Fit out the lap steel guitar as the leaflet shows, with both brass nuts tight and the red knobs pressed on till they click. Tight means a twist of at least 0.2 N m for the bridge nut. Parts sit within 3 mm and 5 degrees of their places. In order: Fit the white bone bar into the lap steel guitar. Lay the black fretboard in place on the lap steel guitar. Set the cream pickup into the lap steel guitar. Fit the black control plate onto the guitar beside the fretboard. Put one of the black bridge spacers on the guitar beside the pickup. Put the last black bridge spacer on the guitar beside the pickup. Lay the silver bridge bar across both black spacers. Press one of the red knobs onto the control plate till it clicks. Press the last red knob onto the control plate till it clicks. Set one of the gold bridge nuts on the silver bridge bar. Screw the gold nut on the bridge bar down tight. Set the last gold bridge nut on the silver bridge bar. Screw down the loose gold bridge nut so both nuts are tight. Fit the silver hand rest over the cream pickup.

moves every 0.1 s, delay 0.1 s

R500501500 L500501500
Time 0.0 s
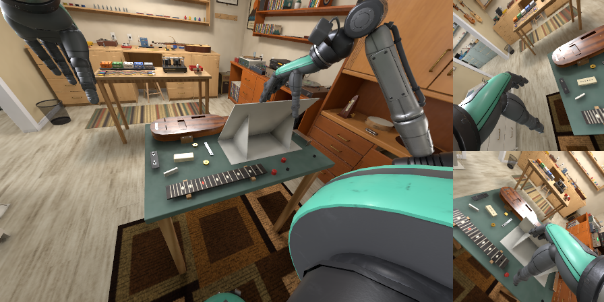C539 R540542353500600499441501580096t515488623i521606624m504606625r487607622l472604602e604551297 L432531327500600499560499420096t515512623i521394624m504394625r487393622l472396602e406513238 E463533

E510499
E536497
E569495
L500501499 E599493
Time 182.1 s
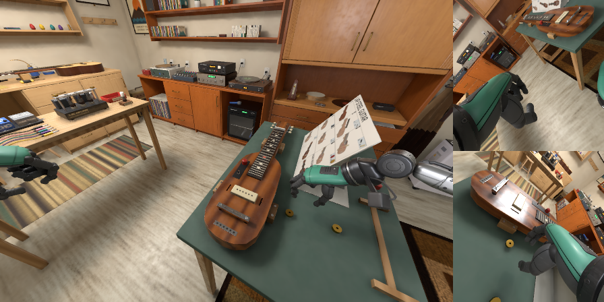C538 R563601314497600503422496562046t515516625i524577625m506578625r490540566l478539559e626538233 L386574306500600500431500427013t517473606i517433608m506457574r490460566l479461559e371538213 E500530

R544505473499517499500
R549505481499517499500
R553505493499516500500
R555505503499514500500
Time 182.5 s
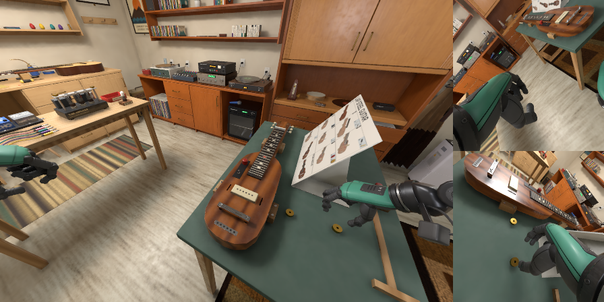C538 R583602304498600502439497579046t515516625i524577625m506578625r490540566l478539559e623517219 L386573306500600500431500427013t517473606i517433608m506457574r490460566l479461559e371537213 E500530

R554504513499512499500
R552504520499511499500
R550504526500510499500
R548503529500509499500
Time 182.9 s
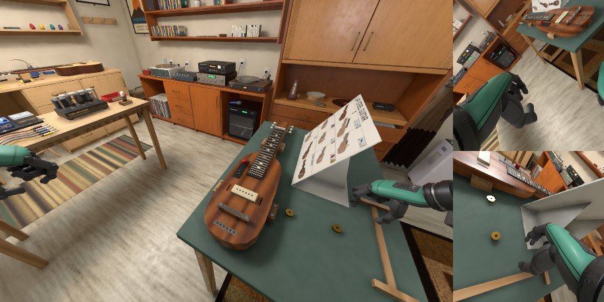C538 R608604312499600502455498590046t515516625i524577625m506578625r490540566l478539559e624521218 L386573306500600500431500427013t517473606i517433608m506457574r490460566l479461559e371537212 E500530

R546502532500508499500
R544502535500507499500
R542502538500506499500
R540502540500505499500
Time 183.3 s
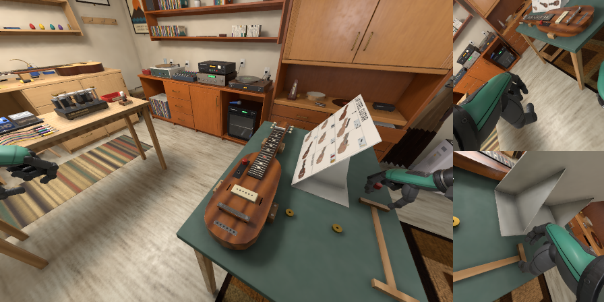C538 R627605326499600501465499594046t515516625i524577625m506578625r490540566l478539559e626532227 L386573306500600500431500427013t517473606i517433608m506457574r490460566l479461559e371537212 E500530

R537502539500504499500
R533502536500504499500
R528503530501503499500
R523506524501503499500
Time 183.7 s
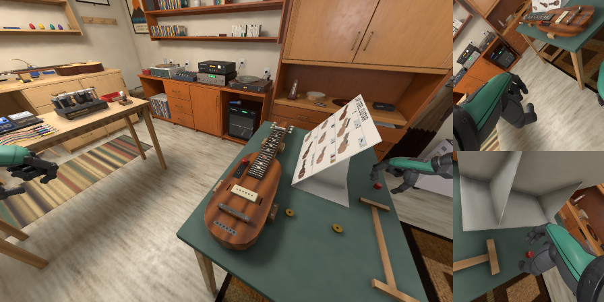C538 R638606338498600500470499595046t515516625i524577625m506578625r490540566l478539559e625546240 L386573306500600500431500427013t517473606i517433608m506457574r490460566l479461559e371537212 E500530

R515508517
R509509510
R505506505
hold
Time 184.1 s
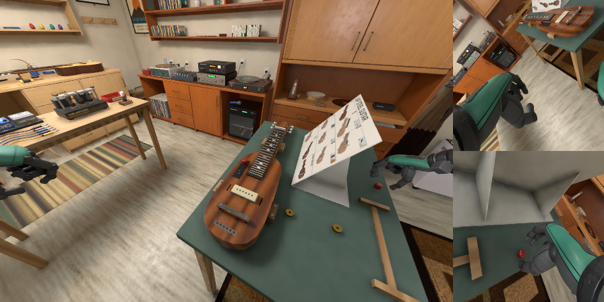C538 R642608342499600501471499596046t515516625i524577625m506578625r490540566l478539559e623551245 L386573306500600500432500427013t517473606i517433608m506457574r490460566l479461559e371537212 E500530

R501502503
hold
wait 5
R503501502
hold
